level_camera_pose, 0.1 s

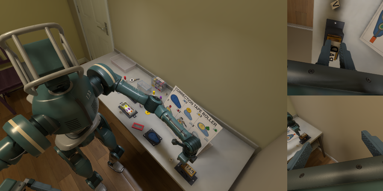R -240 467 37, 90 40 -17, -8 -22 -97, 110. L 228 893 334, 2 100 1, 77 -2 64, 19. Base. Camera 1020, 0 73 68, 100 0 0
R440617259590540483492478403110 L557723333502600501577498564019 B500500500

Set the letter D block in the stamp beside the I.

L557724332501600500575499566012
